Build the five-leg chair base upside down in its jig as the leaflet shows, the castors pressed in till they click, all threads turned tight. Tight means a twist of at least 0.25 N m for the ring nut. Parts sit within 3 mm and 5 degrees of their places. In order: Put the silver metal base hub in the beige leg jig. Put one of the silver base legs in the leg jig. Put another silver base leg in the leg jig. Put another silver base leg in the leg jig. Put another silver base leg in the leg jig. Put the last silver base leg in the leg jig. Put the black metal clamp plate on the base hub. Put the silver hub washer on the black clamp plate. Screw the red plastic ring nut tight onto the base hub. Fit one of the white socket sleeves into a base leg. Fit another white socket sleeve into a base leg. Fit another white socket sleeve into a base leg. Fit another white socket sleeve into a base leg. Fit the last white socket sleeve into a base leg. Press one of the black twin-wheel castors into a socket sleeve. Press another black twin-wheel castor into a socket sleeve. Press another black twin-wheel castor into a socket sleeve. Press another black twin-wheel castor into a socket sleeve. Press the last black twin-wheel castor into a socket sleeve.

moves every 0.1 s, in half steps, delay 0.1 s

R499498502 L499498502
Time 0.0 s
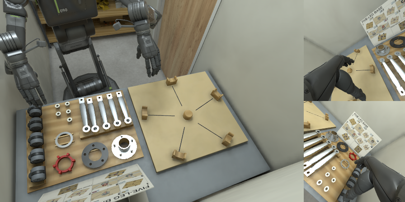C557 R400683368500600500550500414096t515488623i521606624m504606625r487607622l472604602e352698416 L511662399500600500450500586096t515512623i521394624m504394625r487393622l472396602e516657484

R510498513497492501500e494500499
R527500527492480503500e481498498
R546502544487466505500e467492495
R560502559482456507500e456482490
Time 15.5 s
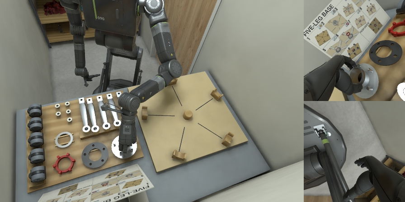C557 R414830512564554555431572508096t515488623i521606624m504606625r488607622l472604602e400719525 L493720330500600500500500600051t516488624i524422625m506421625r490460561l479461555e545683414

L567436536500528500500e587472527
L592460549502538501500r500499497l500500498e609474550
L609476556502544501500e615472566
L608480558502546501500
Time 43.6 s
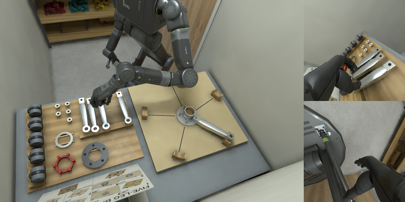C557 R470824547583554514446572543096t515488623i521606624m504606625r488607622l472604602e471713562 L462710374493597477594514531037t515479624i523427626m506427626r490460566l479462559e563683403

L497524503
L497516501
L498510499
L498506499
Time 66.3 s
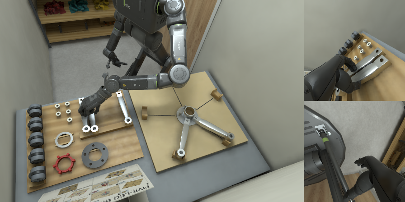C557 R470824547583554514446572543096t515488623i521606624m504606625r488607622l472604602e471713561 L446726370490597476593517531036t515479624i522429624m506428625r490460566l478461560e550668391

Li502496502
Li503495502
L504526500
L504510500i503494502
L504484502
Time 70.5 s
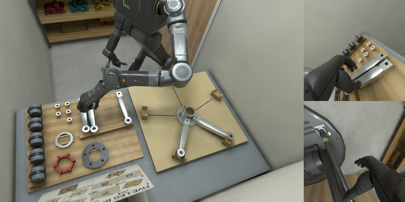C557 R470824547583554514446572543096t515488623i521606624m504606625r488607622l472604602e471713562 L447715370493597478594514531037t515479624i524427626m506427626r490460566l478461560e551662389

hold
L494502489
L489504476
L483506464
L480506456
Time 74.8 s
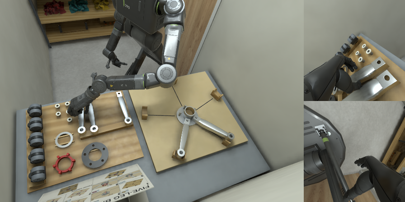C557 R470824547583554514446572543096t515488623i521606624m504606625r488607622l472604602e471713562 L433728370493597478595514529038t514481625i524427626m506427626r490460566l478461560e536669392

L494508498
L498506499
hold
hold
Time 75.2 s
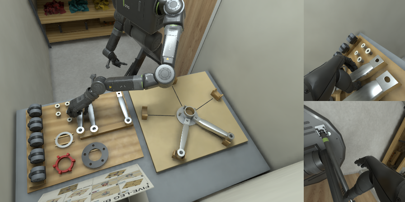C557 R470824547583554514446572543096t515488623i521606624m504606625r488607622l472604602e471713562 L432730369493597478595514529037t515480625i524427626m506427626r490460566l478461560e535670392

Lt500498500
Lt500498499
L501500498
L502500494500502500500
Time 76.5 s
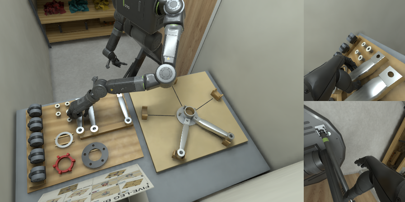C557 R470824547583554514446572543096t515488623i521606624m504606625r488607622l472604602e471713562 L433730367491597478596514525036t515478624i524427626m506427626r490460566l478461560e536669392

Lt500494500m500506500
Lt500499500m500501500
Lt501490498i499504499m500505498r500500499l501500499
Lt502481495i499509498m500509496r500500497l501500497
L500496500t502474492i498512497m500512495
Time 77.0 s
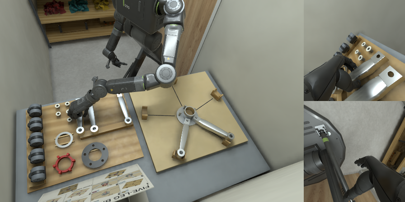C557 R470824547583554514446572543096t515488623i521606624m504606625r488607622l472604602e471713562 L433730367491597478596514525029t515475625i524431626m506432626r490460565l479461558e536669392

L499480502i498512496r500500497l501500497
L502460501500502500500t502475492i498513496m499513495r500500497l501499497
L514434502500508500500r500500497
L536422503500518500500t502474492r500500497l500500498e549448478
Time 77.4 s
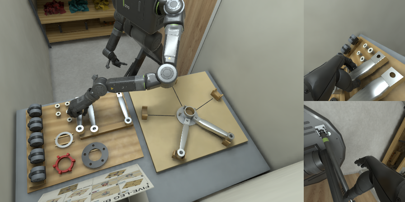C557 R470824547583554514446572543096t515488623i521606624m504606625r488607622l472604602e471713562 L434723367491597478596514522028t515475625i523432625m506432625r490460561l479460555e539665390

L569430506500534500500r500499497l500500498e581438479
L602448507500546500500e604440486
L614466508500552500500
L611472507500552500500r499499498l500499499
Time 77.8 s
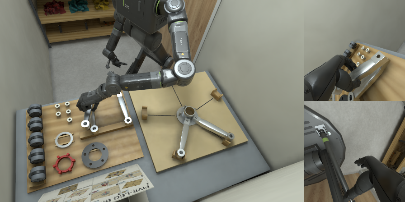C557 R470824547583554514446572543096t515488623i521606624m504606625r488607622l472604602e471713562 L453712369485597481599514493028t515475625i523432625m506432625r490459558l479460553e559653387

L608474508500554500500
L610476509500556500500
L612478509499556502500r500499499l500499499
L619478508499558502500
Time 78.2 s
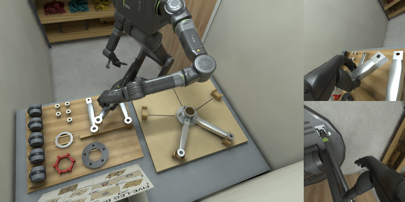C557 R470824547583554514446572543096t515488623i521606624m504606625r488607622l472604602e471713562 L473708371479597486591514460028t515475625i523432625m506432625r490458557l478459552e573650391

L620482509500558500500
L619484508500560500500
L619488506500560500500
L618492505500558500500
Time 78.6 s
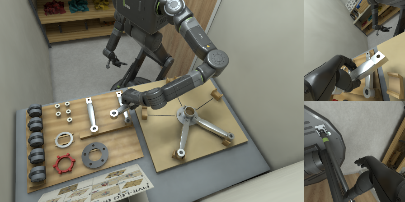C557 R470824547583554514446572543096t515488623i521606624m504606625r488607622l472604602e471713562 L499704373474596494565514426028t515475625i523432625m506432625r490458556l478459551e585647396

L618496505500558500500
L619498508500558500500
L612502507501556498500
L602506505501552498500
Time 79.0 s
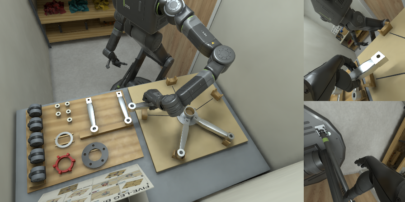C557 R470824547583554514446572543096t515488623i521606624m504606625r488607622l472604602e471713562 L524704375472596505529513405028t515475625i523432625m506432625r490458556l478459551e592644400

L583510504503542499500
L562512503503530499500
L534514502501518498500
L513514501
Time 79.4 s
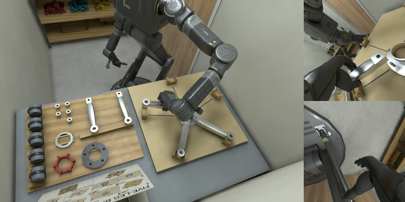C557 R470824547583554514446572543096t515488623i521606624m504606625r488607622l472604602e471713562 L541707376474596513502514401028t515475625i523432625m506432625r490458556l478459551e594643402

L500510500
L496506500
L496504500
L498500499
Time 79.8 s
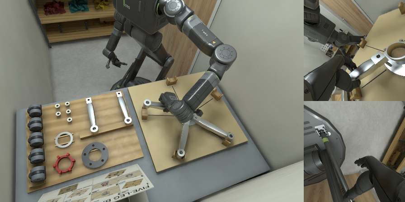C557 R470824547583554514446572543096t515488623i521606624m504606625r488607622l472604602e471713562 L541709376475596513501514401028t515475625i523432625m506432625r490458556l478459551e594644402

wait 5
L496496500
hold
Lt501474491i499512497m500512496r500499500
hold
hold
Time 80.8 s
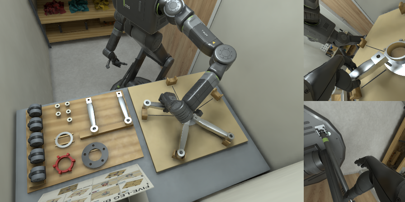C557 R470824547583554514446572543096t515488623i521606624m504606625r488607622l472604602e471713562 L541709376475596513501514401028t515475625i523432625m506432625r490457556l478459551e594644402

L497504501497502497500
L495512502493504495500
L495518502495504496500
L497518501
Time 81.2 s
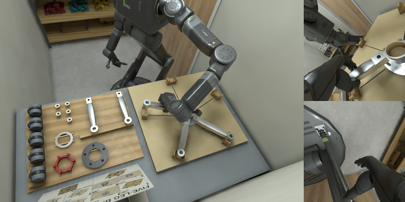C557 R470824547583554514446572543096t515488623i521606624m504606625r488607622l472604602e471713562 L541711376477597511500511401028t514474624i524432625m507432626r490457556l478459551e594644401

L498516499
L498510499e497494497
L498504499e497496497
L498502499
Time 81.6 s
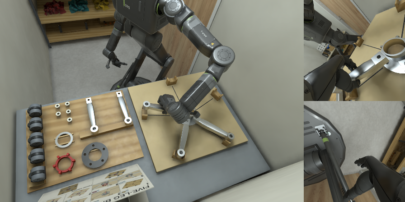C557 R470824547583554514446572543096t515488623i521606624m504606625r488607622l472604602e471713562 L541715376478597511499511401028t514474624i524432625m507432626r490457556l478459551e593645401

L497504501
L497504501
L497506501
L498508499
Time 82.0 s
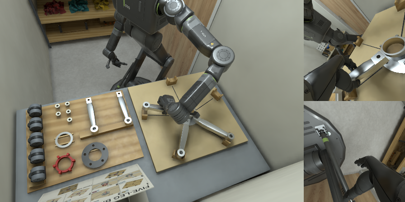C557 R470824547583554514446572543096t515488623i521606624m504606625r488607622l472604602e471713562 L541716377478597511499511401028t514474624i524432625m507432626r490457556l478459551e592645401

hold
hold
Lt503475492
hold
hold
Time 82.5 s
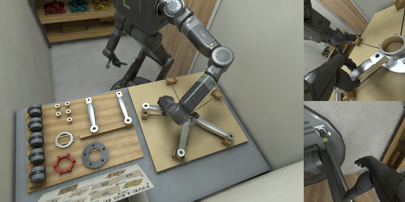C557 R470824547583554514446572543096t515488623i521606624m504606625r488607622l472604602e471713562 L541718376478597511499511401028t514474624i524432625m507432626r490457556l478459551e592645400

L497492501
L497484501501500503500
L496468498504496511500
L496460498505492518500
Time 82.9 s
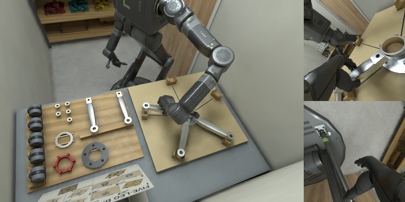C557 R470824547583554514446572543096t515488623i521606624m504606625r488607622l472604602e471713562 L541716377477597511499511401028t515474624i524432625m507432626r490457556l478459551e592645401

L496472498504494515500
L498494499
L496504498
L496504498
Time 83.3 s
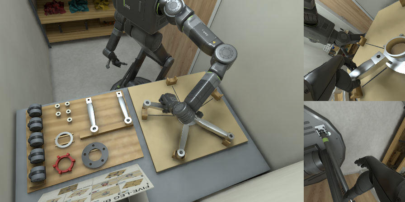C557 R470824547583554514446572543096t515488623i521606624m504606625r488607622l472604602e471713562 L541712376468594513501514401028t515474624i524432625m507432626r490457556l478459551e594644402

hold
hold
hold
hold
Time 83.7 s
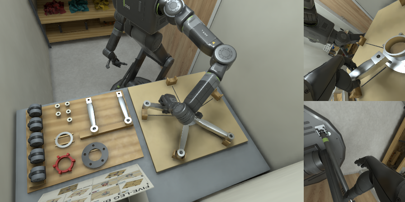C557 R470824547583554514446572543096t515488623i521606624m504606625r488607622l472604602e471713562 L541712376468594513501514401028t515474624i524432625m507432626r490457556l478459551e594644402

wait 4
L497502501500500491500
L497506501498502484500
L497508501498502488500
L498508499
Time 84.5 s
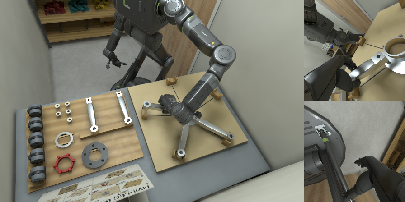C557 R470824547583554514446572543096t515488623i521606624m504606625r488607622l472604602e471713562 L541714376473596512501513401028t515474624i524432625m507432626r490457556l478459551e593644401

L500508500
L500504500
L497502501
L497504501
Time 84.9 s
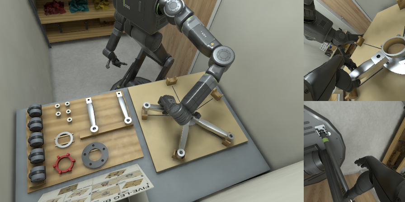C557 R470824547583554514446572543096t515488623i521606624m504606625r488607622l472604602e471713562 L541716376475596512501513401028t515474624i524432625m507432626r490457556l478459551e593645401

L497506501
L498506499t503475492m498514495
hold
L498500499
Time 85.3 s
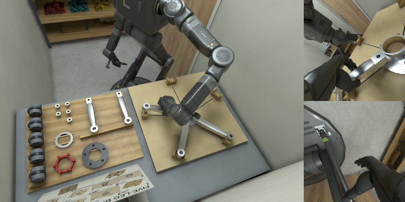C557 R470824547583554514446572543096t515488623i521606624m504606625r488607622l472604602e471713562 L541718376475596512501513401028t515475624i524432625m506432626r490457556l478459551e592646401

L497498501
hold
L497496501501500498500
L496502500500500496500
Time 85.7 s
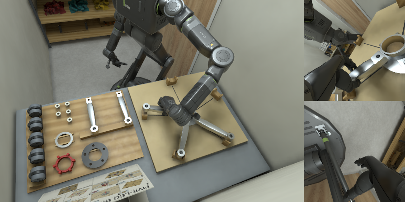C557 R470824547583554514446572543096t515488623i521606624m504606625r488607622l472604602e471713562 L541718376475596512501513401028t515475624i524432625m505432626r490457556l478459551e592646401

L496508500501502494500
L496514500
L496516500502500496500
L497518501
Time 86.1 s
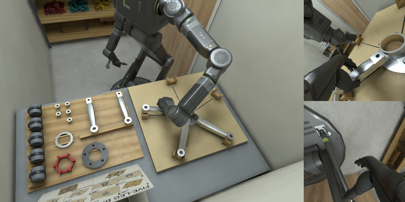C557 R470824547583554514446572543096t515488623i521606624m504606625r488607622l472604602e471713562 L541721376478597513501513401028t515475624i524432625m505432626r490457556l478459551e591647400

L498516499499500497500
L498512499499500497500
L496508500
L496504500
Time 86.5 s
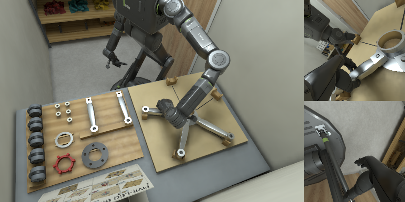C557 R470824547583554514446572543096t515488623i521606624m504606625r488607622l472604602e471713562 L541724376480597513501513401028t515475624i524432625m505432626r490457556l478459551e589649399

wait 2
L497498501t502481495i499509498m500510497
Lt501493499i500503499m500503499
Lt500501500i500499500m500499500
L498500499t500501500i500499500m500499500
Lt500501500i500498500m500498500
Lt500502500i500498500m500498500
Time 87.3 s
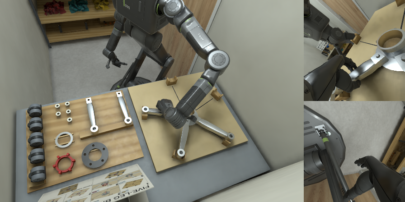C557 R470824547583554514446572543096t515488623i521606624m504606625r488607622l472604602e471713562 L541725376480597513501513401032t515477625i524430626m505430626r490457556l478459551e589649399

Lt500504500i500496500m500496500r500501501l500501501
Li500497500r500500503l501502503
Lt500501500i500499500r500502505l501502505
Lm501500499r500501503
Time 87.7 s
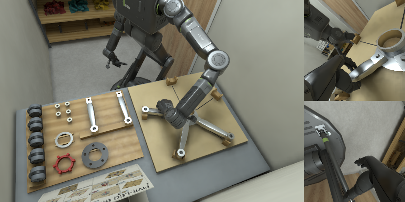C557 R470824547583554514446572543096t515488623i521606624m504606625r488607622l472604602e471713562 L541725376480597513501513401039t515480625i524426626m505426626r490458559l479461554e589649399

L497494501r500503504
L497478501r500502504l500500502
L494456499500498500500
L481434498501490498500l500500502
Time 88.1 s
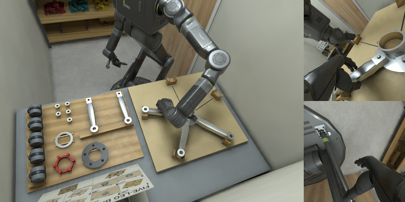C557 R470824547583554514446572543096t515488623i521606624m504606625r488607622l472604602e471713562 L541721376480597513501513401038t515480625i524427626m506427625r490461564l479461557e590648399

L464422497501482498500r500499501
L434434497500464500500r500499501l500500502
L408458495500448500500r500499501
L398476495500442500500e495492496
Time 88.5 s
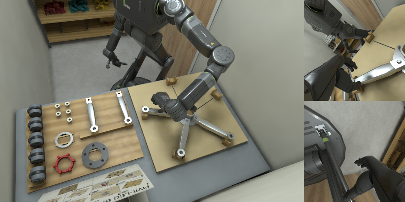C557 R470824547583554514446572543096t515488623i521606624m504606625r488607622l472604602e471713562 L528708375478597507526513404038t515480625i524427626m506427625r490460566l478461559e591645400

L393484495500440500500
L393490495500438500500
L393498495499438502500
L393504495499440502500
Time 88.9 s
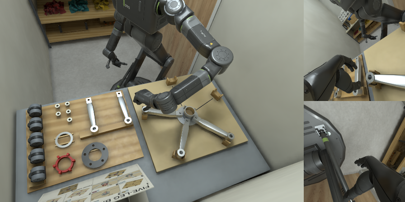C557 R470824547583554514446572543096t515488623i521606624m504606625r488607622l472604602e471713562 L509705374478597499560513421038t515480625i524427626m506427625r490460566l478461560e590645399

L393508495499440502500
L394512493498440499500
L394514493498440499500
L398516495497442501500
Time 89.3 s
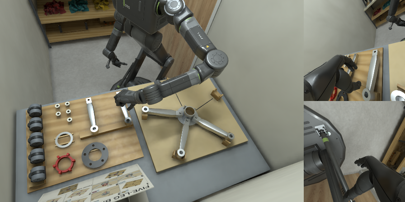C557 R470824547583554514446572543096t515488623i521606624m504606625r488607622l472604602e471713562 L485708372482598488591512459038t515480625i524427626m506427625r490460566l478461560e583648395

L404516495498446504500e449504476
L408514497499450502500e442512477
L409516498497452501500e433540484
L410518496497450501500e427562492
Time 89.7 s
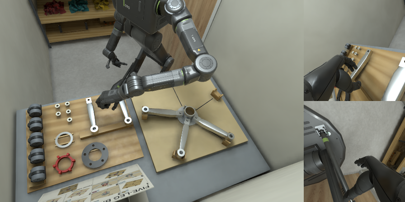C557 R470824547583554514446572543096t515488623i521606624m504606625r488607622l472604602e471712562 L465711371487597482599513495038t515480625i524427626m506427625r490460566l478461560e570652390

L409520493497450501500e417566496
L418520493497454501500
L436516496497464501500
L458512497498476499500
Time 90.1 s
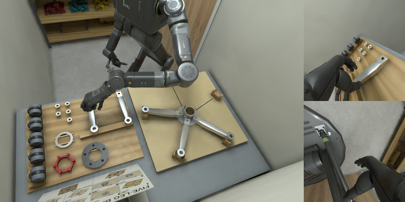C557 R470824547583554514446572543096t515488623i521606624m504606625r488607622l472604602e471713562 L450714370492597479596514525038t515480625i524427626m506427625r490460566l478461560e557662390

L479506498498488499500
hold
L500502500
hold
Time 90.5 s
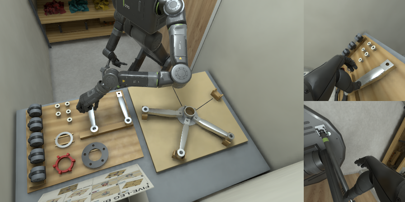C557 R470824547583554514446572543096t515488623i521606624m504606625r488607622l472604602e471712562 L447715369494597477594514532038t515480625i524427626m506427625r490460566l478461560e551666390

hold
hold
L500502500
hold
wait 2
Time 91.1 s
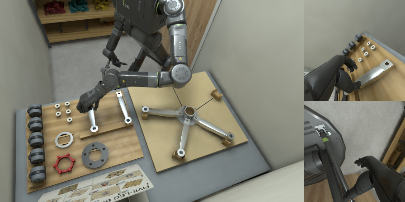C557 R470824547583554514446572543096t515488623i521606624m504606625r488607622l472604602e471713562 L447716369494597477594514532038t515480625i524427626m506427625r490460566l478461560e551666390

Le500490496
Le498476490
Le497462486
Le494456484
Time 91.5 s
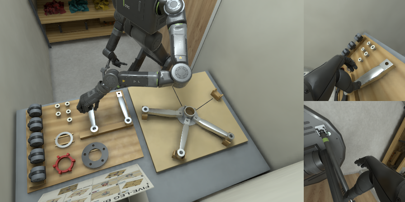C557 R470824547583554514446572543096t515488623i521606624m504606625r488607622l472604602e471713562 L447716369494597477594514532038t515480625i524427626m506427625r490460566l478461560e551663389

Le493456486
Le492456488
Le490456489
Le487456490
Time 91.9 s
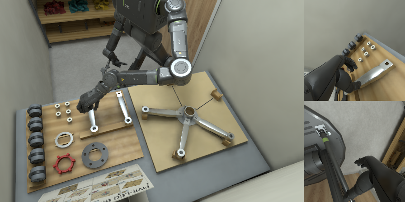C557 R470824547583554514446572543096t515488623i521606624m504606625r488607622l472604602e471713562 L447716369494597477594514532038t515480625i524427626m506427625r490460566l478461560e549654386

Le488464493
hold
hold
L499510502t500499500
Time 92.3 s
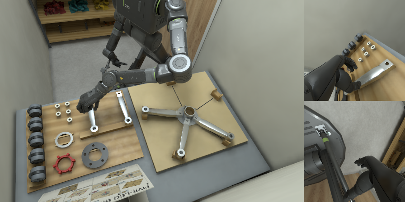C557 R470824547583554514446572543096t515488623i521606624m504606625r488607622l472604602e471713562 L447716369494597477594514532038t515480625i524427626m506427625r490460566l478461560e548647385

L499524502
L499536502
L498542499
L497542501
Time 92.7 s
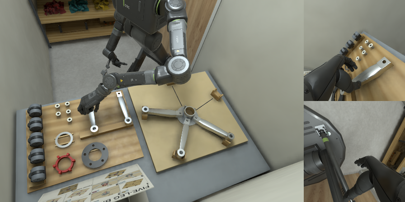C557 R470824547583554514446572543096t515488623i521606624m504606625r488607622l472604602e471713562 L447723369494597477594513532037t515479625i524427626m506427625r490460566l478461560e547651385

L499538502
L499530502
L498522499
L498512499
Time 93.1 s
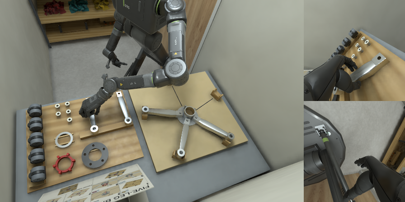C557 R470824547583554514446572543096t515488623i521606624m504606625r488607622l472604602e471713562 L447729370494597477594513532037t515479625i524427626m506427625r490460566l478461560e546655386

hold
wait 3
L500498500500502500500t500494500i500506500m500505500
hold
Lt500499500i500506500m500505500
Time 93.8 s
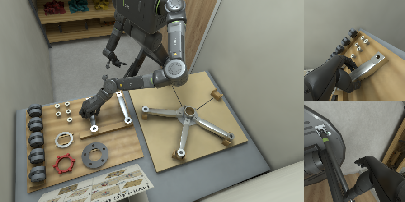C557 R470824547583554514446572543096t515488623i521606624m504606625r488607622l472604602e471713562 L447730370493597477594514531033t515477625i524430626m506430625r490460566l478461560e546656387

Lt500497499i500502500m500501500
L498500499t501488497i499506498m500504498r500500499l501500499
Lt502478494i498509497m500507497r500500497l501500497
Lt502472491i498512496m499510496
Lt502474492r500500497l501500497
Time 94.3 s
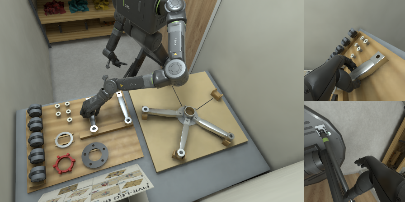C557 R470824547583554514446572543096t515488623i521606624m504606625r488607622l472604602e471713562 L447730370493597477594514531028t515475624i524432625m507432625r490460564l479461558e546656387

L498488499m499511496r500500497e499488497
L498472499i499513497r500500497l500500498e502478494
L498450499r500500497l500500498e509470493
L499430502e512462492
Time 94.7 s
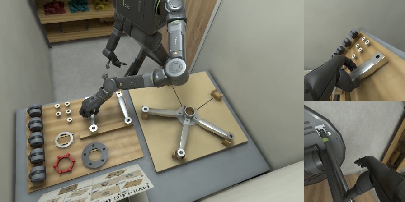C557 R470824547583554514446572543096t515488623i521606624m504606625r488607622l472604602e471713562 L447726369494597477594513531028t515475624i524432625m506432625r490460560l479461554e546652386

L497412501r500499497l500499498e510450491
L497406501
L500402500
L497398501r499499499l500499499
